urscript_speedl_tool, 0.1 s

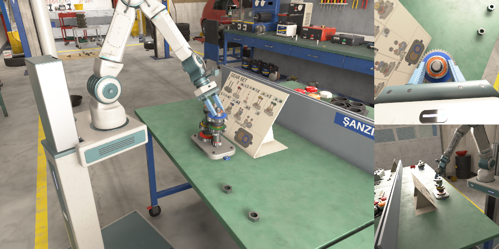R 119 453 1082, 47 82 -33, -58 0 -82, 51. Base. Camera 644, -1 43 90, 100 2 0

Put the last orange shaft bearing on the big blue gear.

speedl(in_tool([0.000, 0.000, 0.000, 0.00, 0.00, 0.00]), a=5)
rq_move(162)
set_base([0.000, 0.000, 0.00])
